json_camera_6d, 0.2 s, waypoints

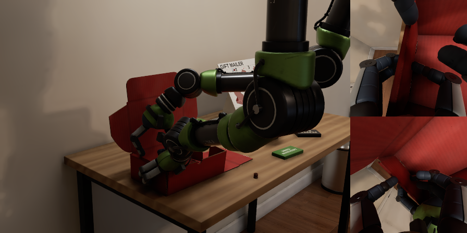R -66 114 1137, -16 95 25, 98 11 19, 35, tips 0 -30 135, 12 22 130, -12 22 131. L -77 181 1118, -64 58 50, 64 5 76, 4, tips 0 12 126, 12 -10 131, -12 -8 132. Base. Camera 501, 1 -96 -27
{"right": {"position": [-0.066, 0.114, 1.137], "rotation": [-0.152, -0.277, 0.949, 0.975, 0.115, 0.190], "gripper": 0.035, "thumb": [0.000, -0.030, 0.135], "index": [0.012, 0.022, 0.130], "middle": [-0.012, 0.022, 0.131]}, "left": {"position": [-0.077, 0.181, 1.118], "rotation": [-0.417, -0.815, 0.403, 0.643, 0.050, 0.764], "gripper": 0.004, "thumb": [0.000, 0.012, 0.126], "index": [0.012, -0.010, 0.131], "middle": [-0.012, -0.008, 0.132]}, "base": [0.000, 0.000, 0.000]}

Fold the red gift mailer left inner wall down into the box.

{"right": {"position": [-0.063, 0.097, 1.143], "rotation": [-0.441, -0.351, 0.826, 0.896, -0.128, 0.424], "gripper": 0.033, "thumb": [0.000, -0.027, 0.132], "index": [0.012, 0.021, 0.131], "middle": [-0.012, 0.022, 0.131]}, "left": {"position": [-0.077, 0.185, 1.119], "rotation": [-0.395, -0.822, 0.410, 0.634, 0.079, 0.769], "gripper": 0.000, "thumb": [0.000, 0.007, 0.123], "index": [0.012, -0.001, 0.126], "middle": [-0.012, -0.004, 0.130]}, "base": [0.000, 0.000, 0.000]}
